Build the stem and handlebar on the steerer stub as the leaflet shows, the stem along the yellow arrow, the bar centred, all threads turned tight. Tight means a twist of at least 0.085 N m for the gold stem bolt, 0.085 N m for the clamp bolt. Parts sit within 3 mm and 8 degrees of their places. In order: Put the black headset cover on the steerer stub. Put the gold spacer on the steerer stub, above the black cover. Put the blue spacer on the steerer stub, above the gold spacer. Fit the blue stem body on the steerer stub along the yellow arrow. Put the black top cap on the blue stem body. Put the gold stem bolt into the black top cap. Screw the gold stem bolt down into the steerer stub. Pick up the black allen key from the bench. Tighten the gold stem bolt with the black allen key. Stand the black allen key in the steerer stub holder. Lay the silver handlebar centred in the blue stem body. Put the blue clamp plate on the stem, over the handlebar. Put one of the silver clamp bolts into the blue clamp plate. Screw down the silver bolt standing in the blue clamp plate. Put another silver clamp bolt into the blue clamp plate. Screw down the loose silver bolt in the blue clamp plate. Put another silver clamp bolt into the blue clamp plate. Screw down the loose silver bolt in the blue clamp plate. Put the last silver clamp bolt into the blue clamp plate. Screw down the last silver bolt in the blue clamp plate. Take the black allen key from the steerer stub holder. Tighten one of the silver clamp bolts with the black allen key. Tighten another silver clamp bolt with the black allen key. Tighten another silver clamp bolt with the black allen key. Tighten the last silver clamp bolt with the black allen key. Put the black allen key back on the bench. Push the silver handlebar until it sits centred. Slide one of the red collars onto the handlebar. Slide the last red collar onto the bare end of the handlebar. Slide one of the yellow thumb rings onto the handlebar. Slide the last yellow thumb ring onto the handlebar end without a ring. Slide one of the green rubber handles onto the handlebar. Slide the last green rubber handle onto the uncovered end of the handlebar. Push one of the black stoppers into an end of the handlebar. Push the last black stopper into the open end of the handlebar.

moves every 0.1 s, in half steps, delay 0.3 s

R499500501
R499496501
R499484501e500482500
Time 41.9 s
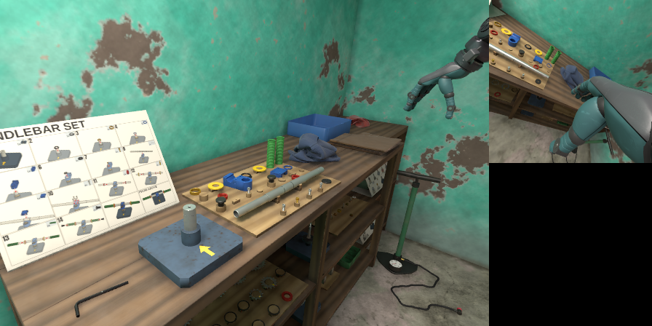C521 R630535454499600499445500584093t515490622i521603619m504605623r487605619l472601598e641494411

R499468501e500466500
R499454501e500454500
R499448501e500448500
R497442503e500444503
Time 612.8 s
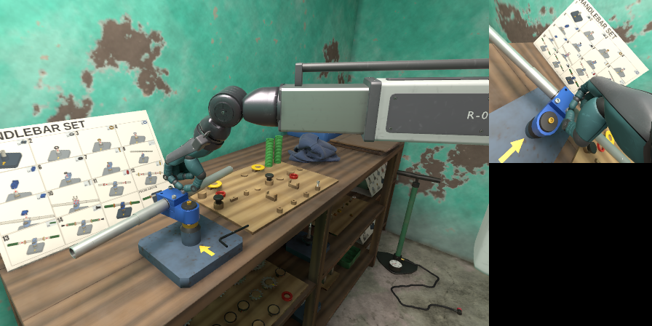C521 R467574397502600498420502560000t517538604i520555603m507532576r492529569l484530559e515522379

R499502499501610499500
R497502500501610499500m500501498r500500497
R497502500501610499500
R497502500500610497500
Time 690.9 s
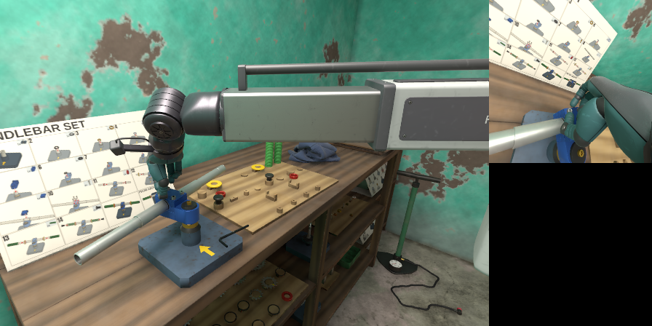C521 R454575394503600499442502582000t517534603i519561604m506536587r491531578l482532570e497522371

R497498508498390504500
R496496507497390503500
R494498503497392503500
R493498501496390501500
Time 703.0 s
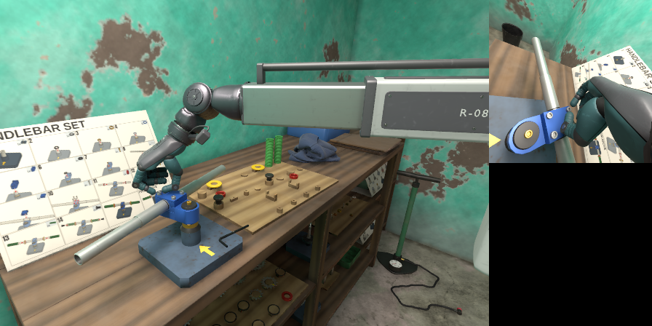C521 R453575395502600501412502453000t517534604i519562604m506536587r491531578l482532570e498522402

R498502504494476500500t499499500
hold
R500500503499500499500
R500500503
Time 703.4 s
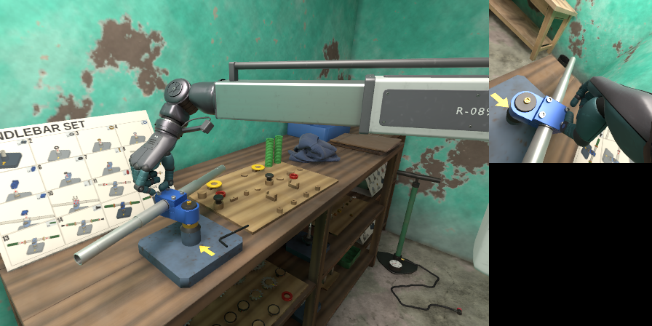C521 R452575394500600500444500417000t518535604i519562604m506536587r491531578l482532570e488522410

Rt500498501
R506500500
R507500499t500500501i500499500
Rt500504501i500496500
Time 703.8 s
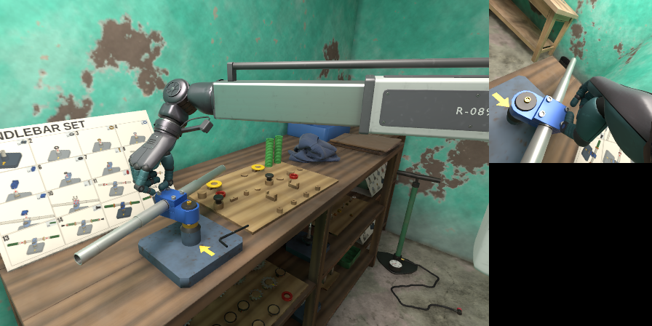C521 R452575395501600499445500417000t517535603i519562604m506536587r491531578l482532570e487522411

R503502500
R501502501t500504500i500496499
Ri501495499
Rt501497500i501495499
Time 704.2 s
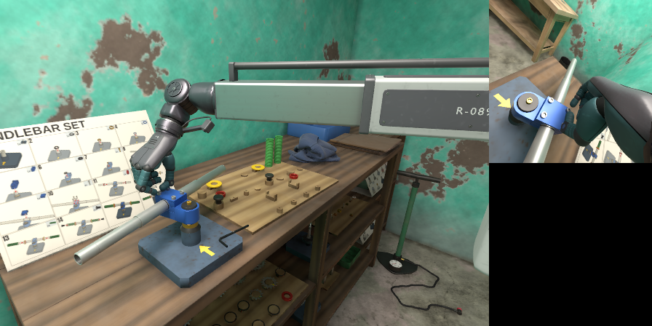C521 R453575394501600499445500417000t517537604i519559604m506536587r491531578l482532570e488522411

Ri501496499
Rt501501499i500499499m500500499
Rt500504499i500498498m500499496r500499496l501499497
Rm500498496l502499496
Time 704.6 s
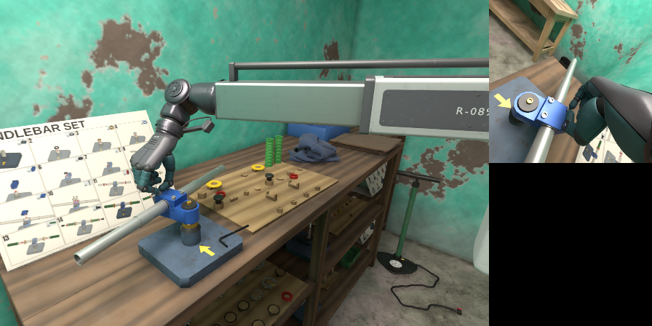C521 R453575394501600499445500417000t517536603i520555603m506536587r491531578l482532570e488522411

R501500501500508500500t501505498i501497498m500498496r500499496
R501500501500546500500i501495498m500498496r500499496l502500496
R503502503500588500500m500498496r500499496l501500496
R504502502501606501500m501499496r500499496
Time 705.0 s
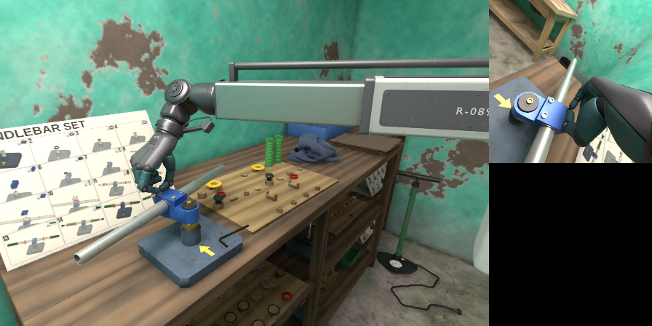C521 R453575394501600499443500418000t517538604i520555603m506535583r492530575l483531566e488522410

R504502502503608500500m501499496r500499496l501499496
R504502502501610501500m500499496r500499496l501500496
R503502500501610501500m500499496r500499496
R503502500503608500500m500499496r500499496l500500497
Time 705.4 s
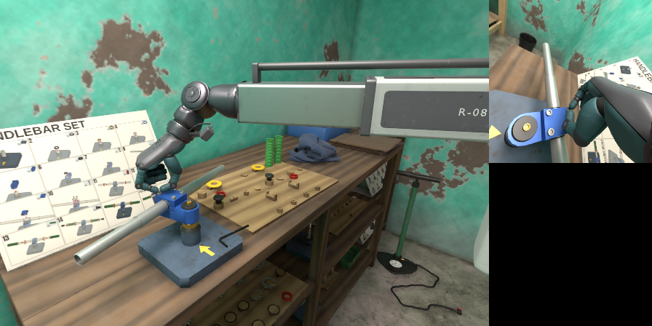C521 R453575395502600499403502477000t518538604i520555603m507533578r492529571l483531562e502522397

R501502499503608500500
R501502499503610500500m500500497r500500497
R499502499503610500500
R499502499501610499500
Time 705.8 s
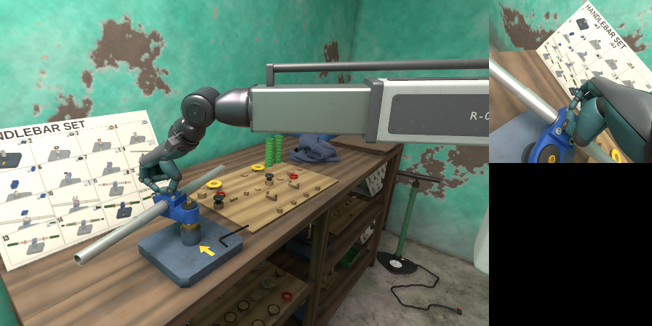C521 R454575395502600498417503556000t518538604i520554603m507532573r492528567l483531557e503522378

R499502499501610499500m500501498r500501498
R497502500503610497500
R497502500501610499500
R496502501500610497500
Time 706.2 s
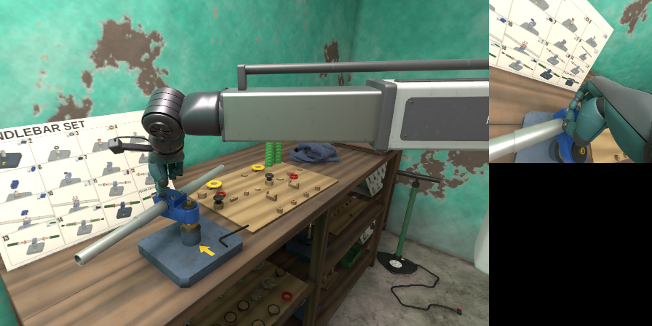C521 R455575394501600498476502597000t517538604i520554603m507532572r492528566l483531557e492522368

R496502501500602497500t501504498i501497498
R497502503500564497500t500501499i500499499
Rt500499500i499500500r500499500
Ri499500500r500499500
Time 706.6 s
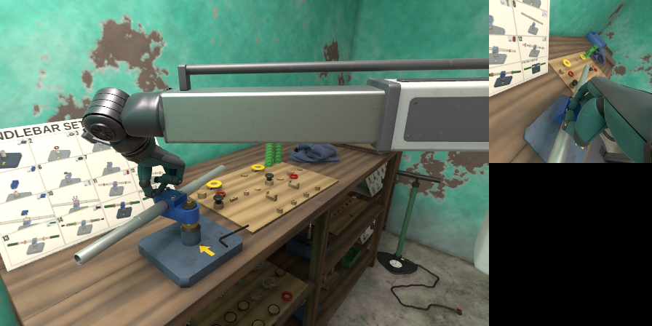C521 R455575393500600499562501578000t517538604i520555603m507533570r492529565l483531557e465522367

Rt500498500i500501500r500500499
Ri500502501r500501500
Rt501496501i500504501
Rt501496501i499508502m500500504r500500503l500500502
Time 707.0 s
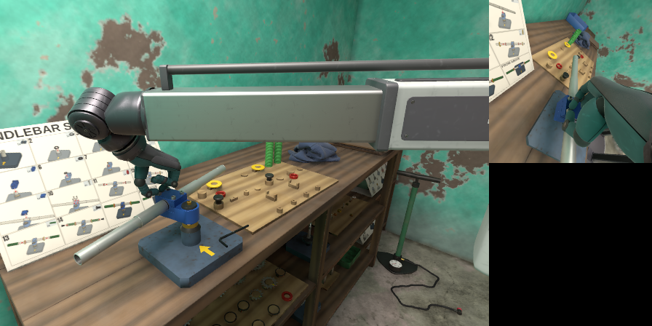C521 R454575393501600499569500572000t517537604i519555603m507533570r492528565l483531557e462523369

Rt501498500i499506501m500502509r499500503l500500505
Ri499503500r499502509l499501510
R500500503500494500500m499503509l500501506
R500500503500456500500i500499500m499502505r500502506l500501504
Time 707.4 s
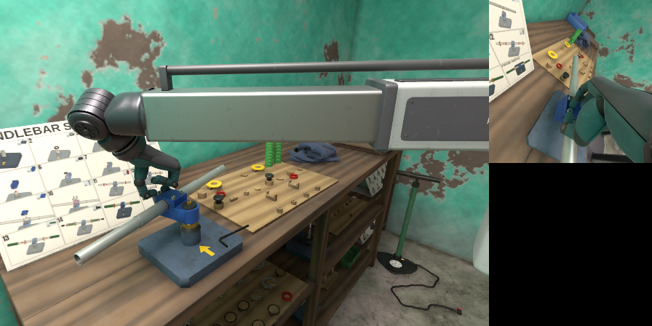C521 R454575393501600499569500572000t518533604i519562605m507533574r492528568l483530559e462523369

R503500503499414501500r500501503l500501502
R504498504499394501500m500501503r500501503l500501506
R504498504501390501500
R501500504500390503500
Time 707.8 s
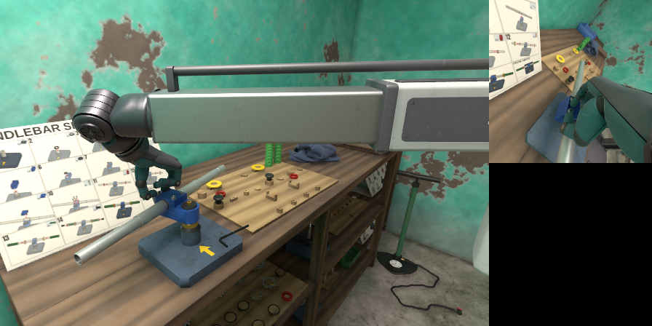C521 R454575394502600498542501591000t518534604i518562604m506536582r492531576l483531565e470523366

R501500504499390501500m500500502
R501498507500390503500
R500498506498390504500
R500498506498390504500m500500501
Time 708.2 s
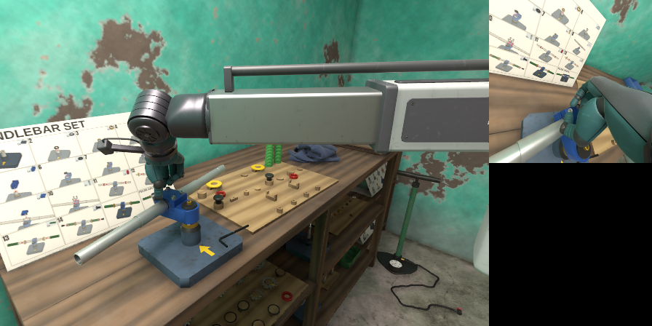C521 R454576394503600499461503592000t518534604i518562605m506536585r492532578l482532570e492522368

R498498507498392504500m500500501
R497500508497392503500
R496500507497390503500
R494498505497390503500
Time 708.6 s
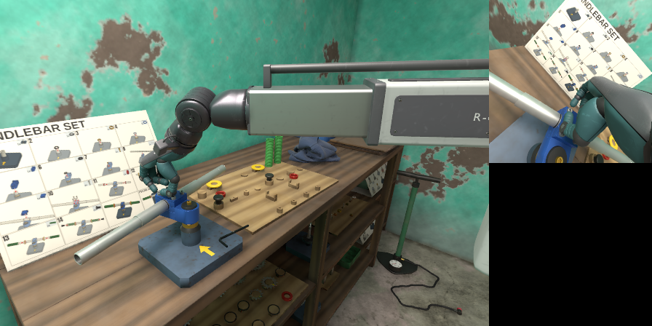C521 R454575395503600500406503533000t518534604i518562605m506536586r492532578l482532570e505522383

R494498503496390501500
R494498500496390501500
R494496500496398501500
R494498503496436501500
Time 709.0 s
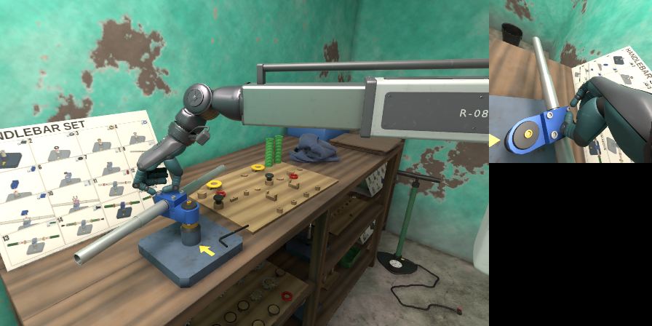C521 R453575395502600501412502453000t518534604i518562605m506536586r492532578l482532570e498523402

Rt498500501
Rt498500501
hold
R503502503499498499500t498499501
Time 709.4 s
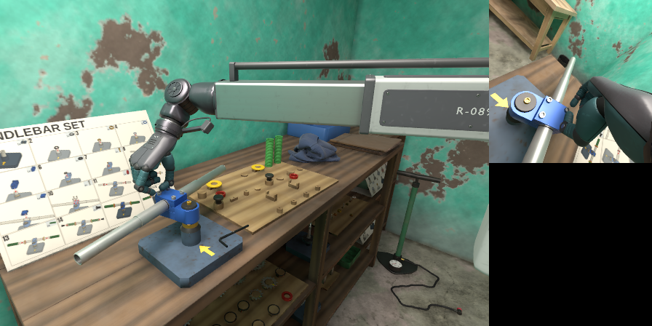C521 R452575395500600500444500417000t518534603i518562605m506536586r492532578l482532570e488522411

R504502502
R506502500t499501501i500498499
R506502500t501504501i501495499
hold
Ri501495499
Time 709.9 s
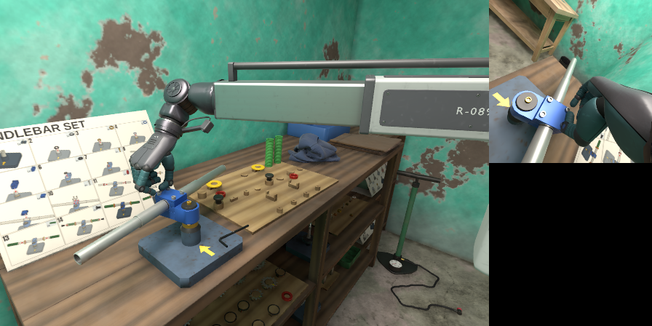C521 R452575394501600499445500417000t516535603i518562605m506536586r492532578l482532570e488522411

Rt501498500i500495499
Ri500499499
Rt501501498i500498498m500499498r500499497l500500499
R501502501t501503498i500498498m500498496r500499496l501499497
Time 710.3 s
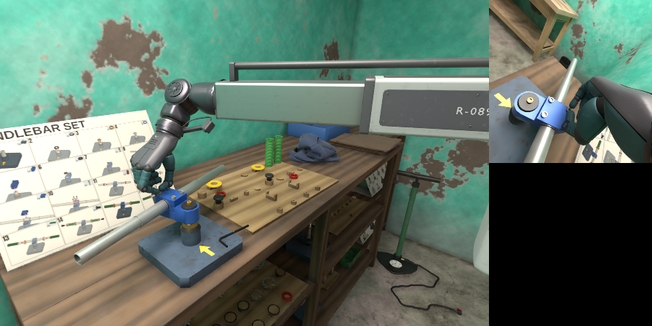C521 R453575394501600499445500416000t517538604i520556604m506536586r492532578l482532570e488522411

R501502501500508500500t501505498i501496498m500498496l502499496
R501502501500542500500m500498496r500499496l502499496
R503502503500580500500m500498496r500499496l502499496
R503502503500598500500m500499496r500499496l501499496
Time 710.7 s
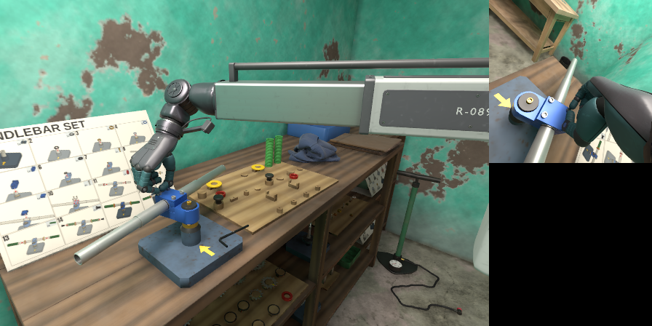C521 R453575394501600499444500417000t517538603i519555602m506535584r492531576l482531568e488523410

R504502502500600500500m500499496r500499496l501499496
R504502502501600501500m500499496r500499496
R503502500503600500500m500499496r500499496l500500497
R503502500503600500500m500499496r500499496
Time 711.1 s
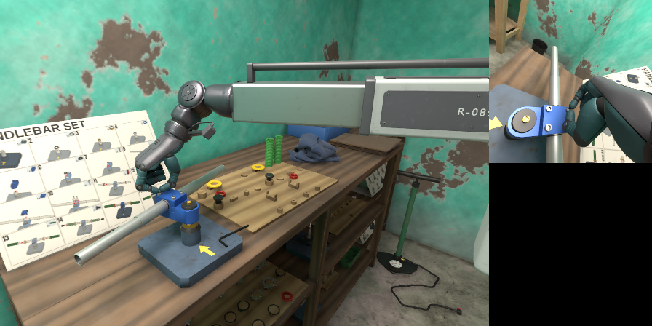C521 R453575395502600499407501462000t517538603i520555603m507533579r492530572l484530563e501522399

R501502499501600501500m500499496r500499496
R501502499501600501500m500500496r500500496l500501499
R500504500501600499500
R500504500503600497500
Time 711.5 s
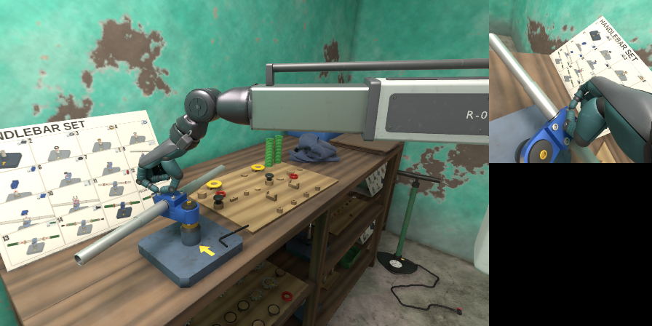C521 R454575395502600498407502536000t516538604i520555603m507532574r492529568l483530559e504522381

R499502499504602499500t503504497m500501498r500500497l501501499
R497502500503602500500
R497502500501594499500
R497502503501558499500
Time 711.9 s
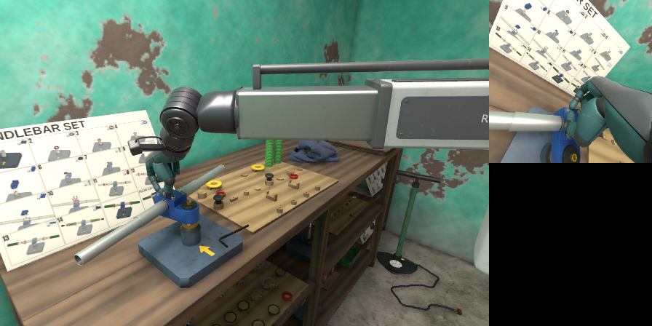C521 R455575394502600498457502590000t515538604i520555602m507532571r492529566l483531558e492522367

R497502503500520497500
R497502503500504497500
hold
Rt502503498i500497498
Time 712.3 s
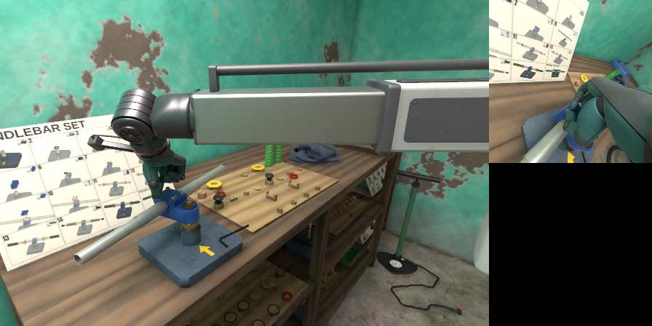C521 R455575394501600499509501600000t516538604i520555603m507533570r492529565l483531556e480522364

Rt501501499i500499499r500500499
Rt500499500i500501500r500500501
Rr499500500
Rt500498500r500500499
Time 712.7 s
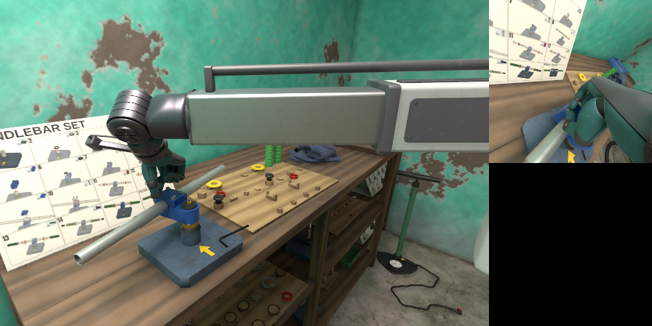C521 R455575394502600499510501600000t516538604i519555603m507533570r492529565l483531556e480522364

Ri500502501r500500499
Rt500496500i499504501
Rt500495502
Rt501497501i500504501m500500503r500500502l500500502
Rt501500500i500502501m500502506r500500503l500499505
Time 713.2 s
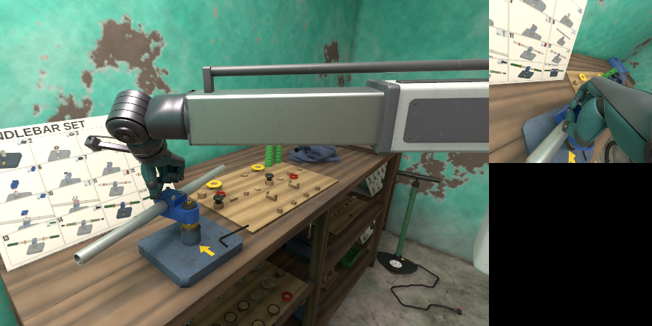C521 R454575394502600499510501600000t516536604i520557603m507533570r492529565l484531556e480523364

R503500503500494500500m500502508r499502509l499500507
R501500504499458501500t501501499i499501500m500502509l499501510
R501500504499420501500m500502508r499501506
R503498506499404501500m500501504r500501503l500501503
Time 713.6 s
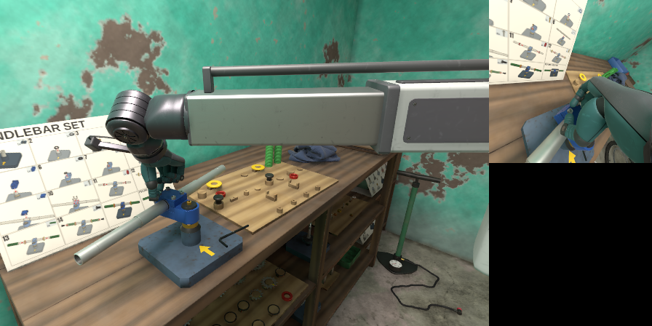C521 R454575394502600499509501600000t517533604i519561604m507534574r492529568l483531559e480523364

R501498507499400501500m500501503r500501503l500501502
R500500506499400501500m500501503l500501502
R500500506500400503500l500501504
R498498507498400504500l500500503
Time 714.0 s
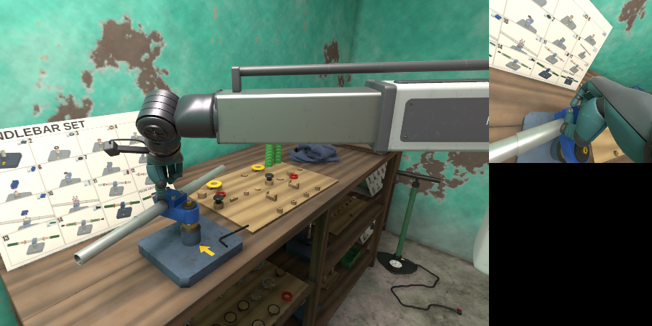C521 R454576394503600499453502588000t517534604i518562604m507535582r492531576l482532567e497522371

R500500508497400503500m499500502
R497502508497400503500t499500501
R496500507497400503500
R496498504496400501500m500500501
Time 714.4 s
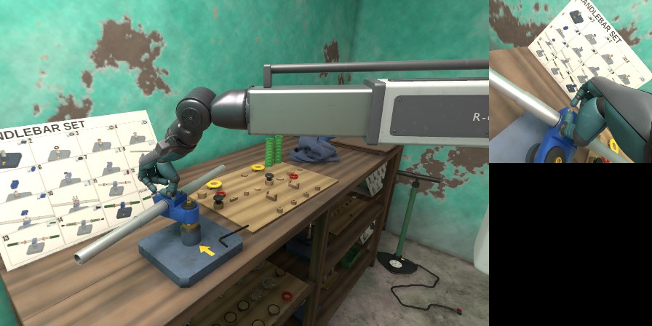C521 R454575395503600500405503531000t518534603i518562604m507536585r492532578l482532570e505522386

R496498501496400501500
R496498501496400501500
R496498501496406501500
R496500504497440500500
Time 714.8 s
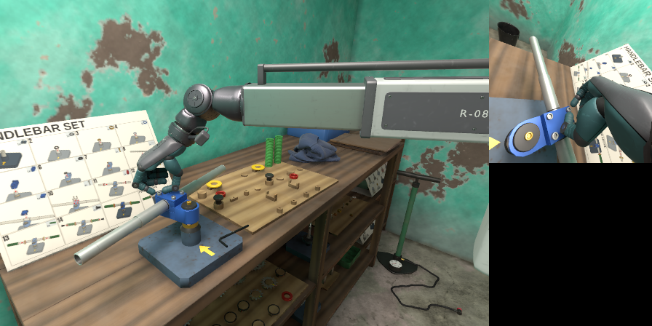C521 R453575395502600500410502457000t517534604i518562604m506536587r492532578l482532570e498523403

Rt497500500
hold
R501502504497500500500t498499501
R500502503t499498501
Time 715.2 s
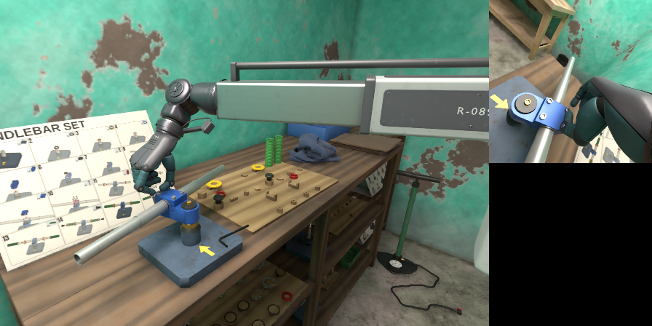C521 R452575394501600500444500417000t518535603i518562604m506536587r492532578l482532570e487522411

hold
R504504502
R506504500t500500501i500499500
Rt501503501i501496499
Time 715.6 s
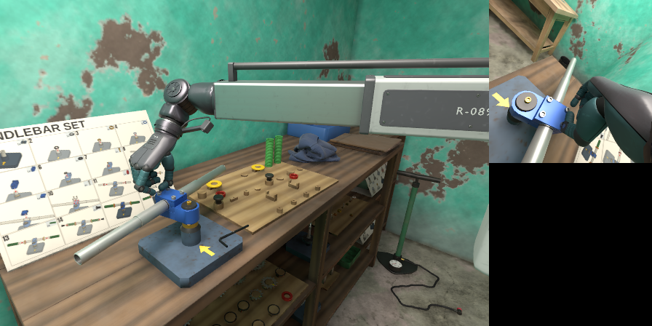C521 R452575394501600499445500417000t517535603i518562604m506536587r492532578l482532570e487522411

Rt502504501
Ri501496499
Rt501501501i500496500
Rt501497500i500496499
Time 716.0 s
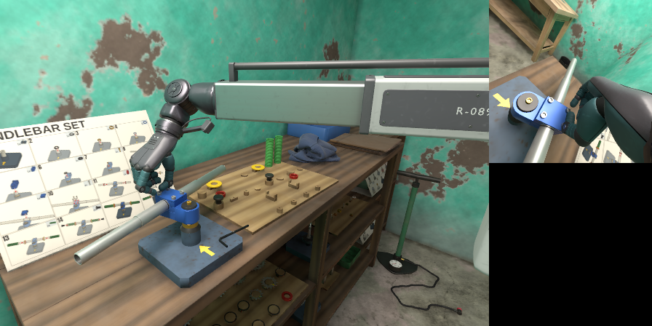C521 R453575394501600499445500417000t516537603i519559604m506536587r492532578l482532570e488523411

Rt501497500i500496499
Rt501501499i500499499m500500499
Rt502504499i501498498m500499496r500499496l501500497
Rt502505499m500498496l502499496
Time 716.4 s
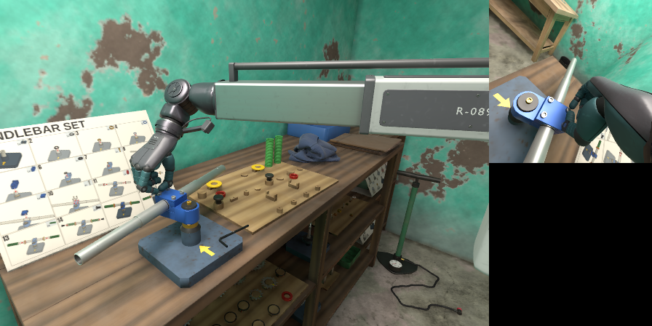C521 R452575394501600499445500417000t516536603i519555603m506536587r492532578l482532570e488523411

R503502500499508501500t502505498i501496498m500498496r500499496
R504502502500544500500t501504498m500498496r500499496l502499496
R504502502500584497500m500498496r500499496l501499496
R504502502500602500500m501499496r500499496l501499496
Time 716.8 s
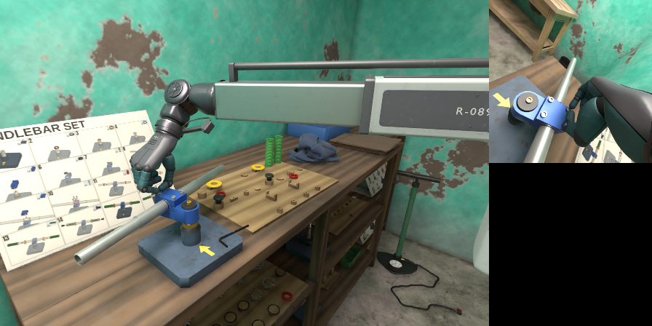C521 R452575394500600499443499418000t517538603i520555602m506534583r492531575l483531567e489523410

R504502502501606501500m501499496r500499496l501499496
R504504502501606501500m500499496r500499496l501500497
R504504499500606500500m500499496r500499496l501500497
R503502497501606499500m500499496r500499496
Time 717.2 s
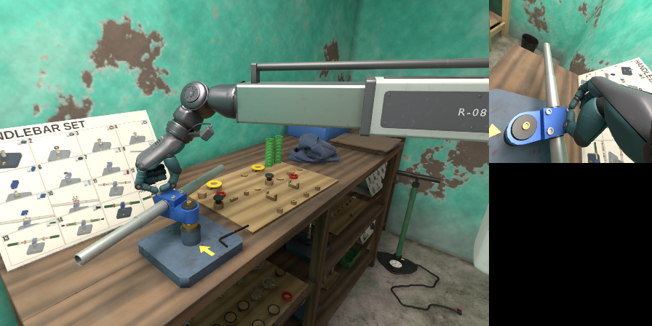C521 R453575395502600499403501475000t516538604i520555603m507533578r492529571l484530562e502522398

R502502496503600500500
R500500497504562502500t503505498m500500497r500500496l500501499
R499500499504522502500
Ri500496499m500501498l500501499
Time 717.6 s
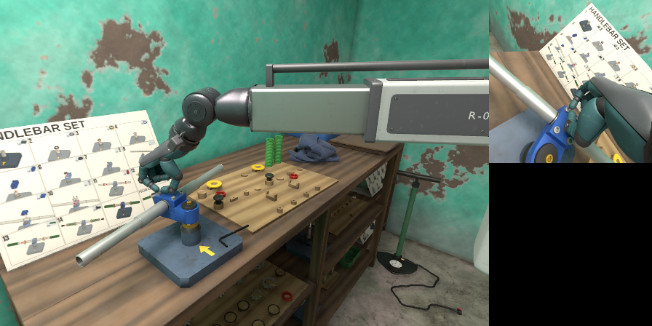C521 R454575395502600498414503550000t514539603i520554602m507532573r492528567l484530558e504522380

Ri500496498m500501498r499500497
Ri500497498r499500498
Rt504503498i500500499m500500503r499501502l500500502
Rt503498500i499505501m500501510r500500503l500500506
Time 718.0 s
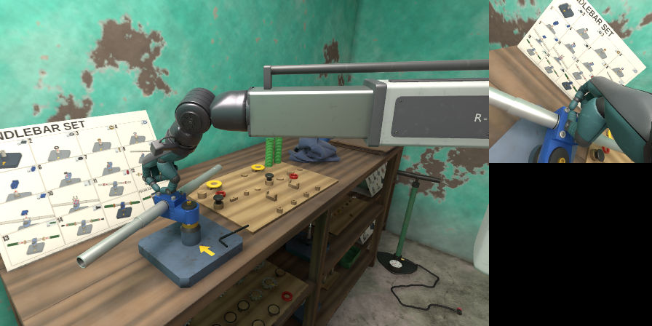C521 R454575395501600499419501558000t514539604i520553602m507532571r492529565l483531557e503523377

Rt503495501i499509503m499503514r500501509l500501512
Rt503494502m499503511r500501507l500501508
Rt504495502m499502507
Rm500501503r500501503l500501502
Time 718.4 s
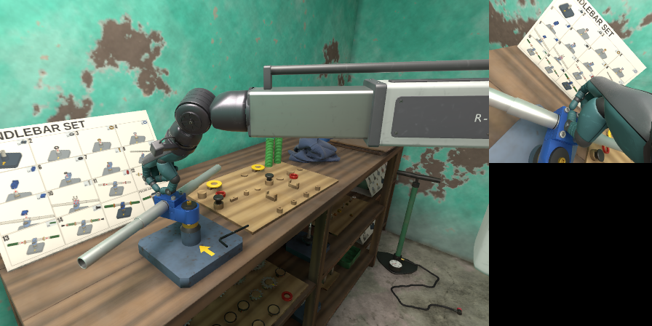C521 R454575395501600500419501558000t514538603i519557603m507533579r492529569l483531562e503523377

Rt503497500m500501502r500501503l500501502
R501502501500494500500l500501502
R500502503497456500500r499501502l500501504
R500504506497416500500
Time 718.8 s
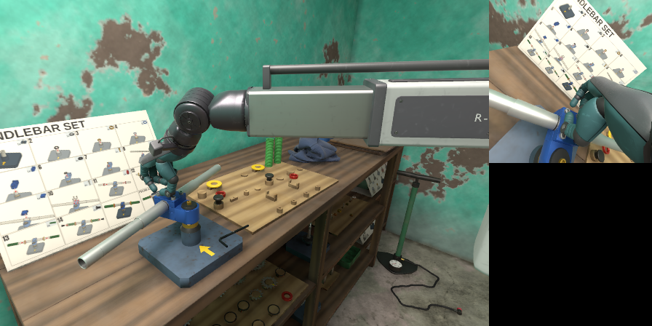C521 R454575394501600499419501558000t518534604i519561605m506536586r492530576l482532567e503522377

R498504507499398501500l500500502
R497500506499394501500l500500501
R496498504497394503500t498501500
R496498504497394503500t498502500
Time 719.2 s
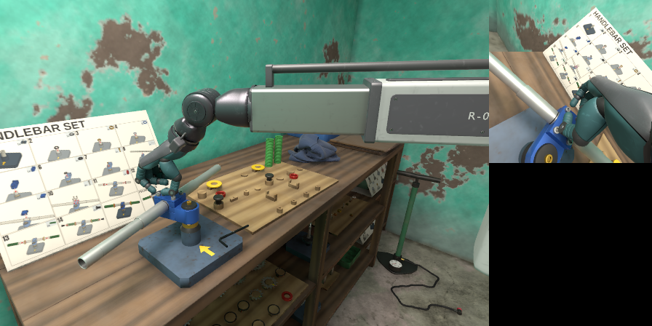C521 R453576395502600499400502510002t519532604i519561605m506536586r491532578l482532570e505523389

R494498503496394501500
R494498503496400501500
R496500504496438501500t497501500
R497504506497478500500t497499501
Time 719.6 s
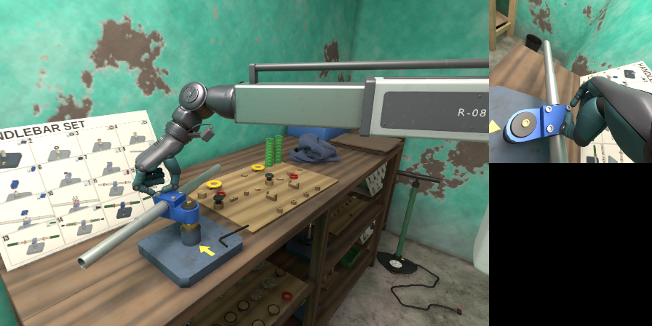C521 R453575394501600500424501435000t520533604i519561605m506536586r491532578l482532570e494523406

Rt497499501
Rt497498502
R501500504
R501484504t498497502
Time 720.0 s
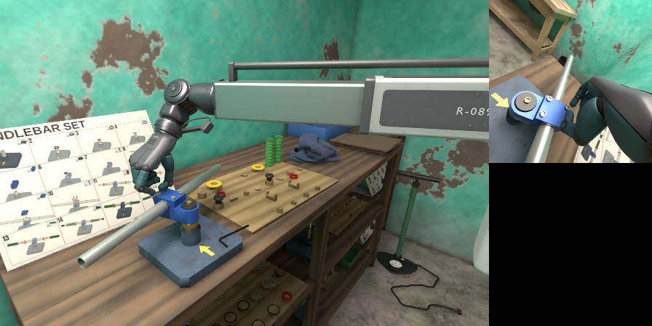C521 R452575394500600499445500417000t518536603i519561605m506536586r491532578l482532570e487522411

R501466504t499497502
R500456503t501499500
R501458501
R501472501t502501499
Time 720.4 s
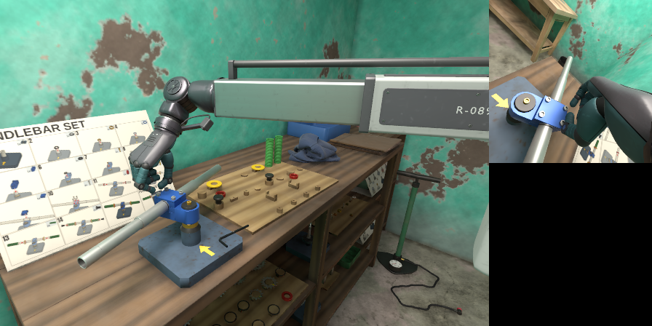C521 R452571395500600499445499417000t516533605i519561605m506536586r491532578l482532570e487519411

hold
hold
hold
Rt500499501i499502502m500500501
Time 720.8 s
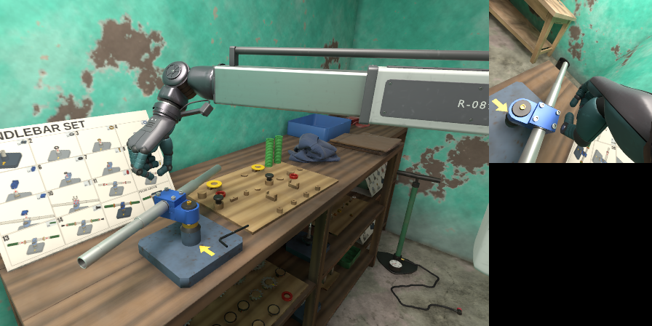C521 R452565394500600499445499417000t517534604i519561605m506536586r491532578l482532570e487514411

Rt500492508i499510510m499505508
Rt500480515i499525515m498521527
Rt499465516i502535512m499550535
Rt498465510i505531504m499560527
Rt500477504i506518500m502547511
Rt500488500i504507498m502526500
